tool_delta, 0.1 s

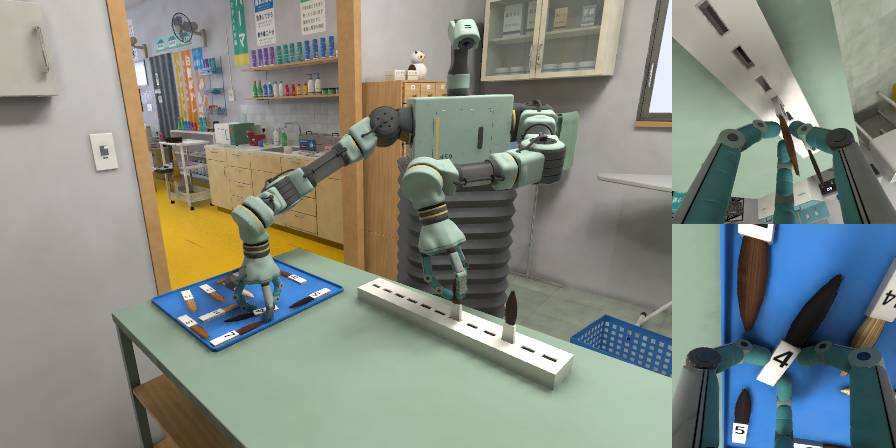R -188 483 880, 2 100 1, -46 0 89, 31, tips 0 -25 132, 20 12 132, -19 11 133. L 233 387 770, 26 93 -25, 74 -3 67, 14, tips 0 15 147, 12 -7 146, -14 -7 146. Base. Camera 487, -1 29 96, 100 3 0

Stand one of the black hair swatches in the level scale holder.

R499500502500500500498t500498500i496497500m499500500 L499500497500500500519t500510500i509495501m492495500 B500500500
